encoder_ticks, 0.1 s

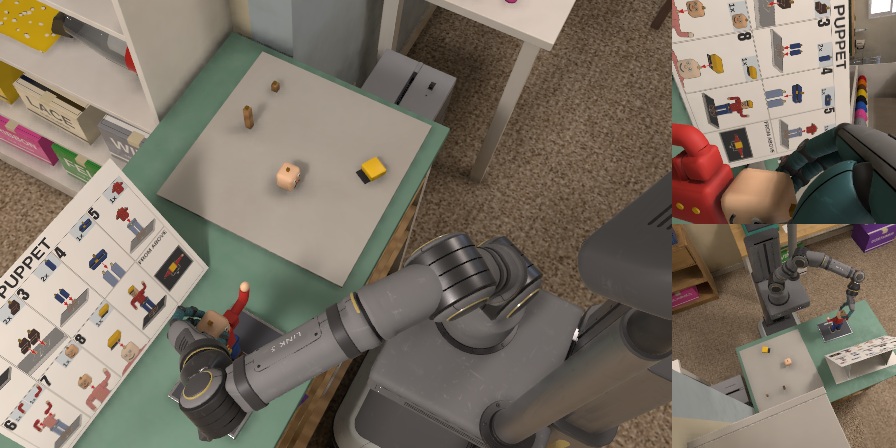R joints -66 28 -13 83 -44 81 57, 406 274 235, -3 -59 -81, 100 -6 0, 33, tips 12 16 104, 18 61 105, 3 62 105. Torso joints 568. Base. Camera 124 475 1198, 18 -41 -89, -88 -47 3
1292,2361,1904,2988,1542,2970,2701,33,12,16,104,18,61,105,3,62,105,568,0,0,2048

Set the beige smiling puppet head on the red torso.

1291,2366,1905,2998,1542,2960,2713,18,14,31,101,18,53,103,3,56,103,568,0,0,2048
